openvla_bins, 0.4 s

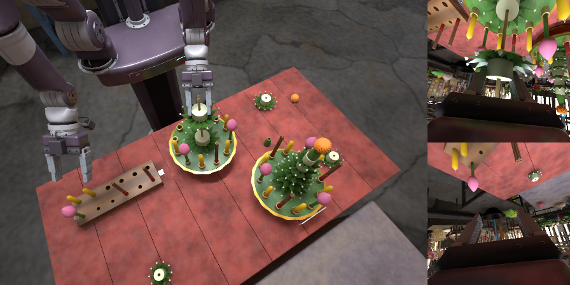R -397 95 621, -1 97 26, 100 2 -2, 76. L -46 -100 710, 4 97 26, 100 -4 0, 50. Base. Camera 1662, 0 -47 -89

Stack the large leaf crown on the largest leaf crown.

128 128 128 128 128 128 205 129 158 183 128 128 128 109 128 128 128
